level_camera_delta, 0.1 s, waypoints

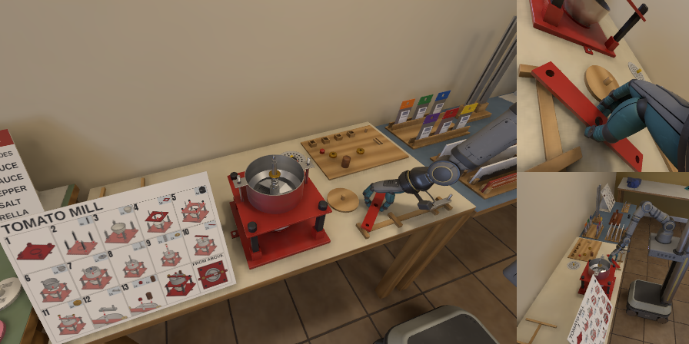R 324 610 482, -7 100 -2, -83 -5 56, 24, tips 13 18 105, 17 54 105, 4 54 105. Base. Camera 1409, -4 68 73, 100 6 0

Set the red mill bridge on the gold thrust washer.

R501458500499500500485t500508499i500495499m500495498 B499499500
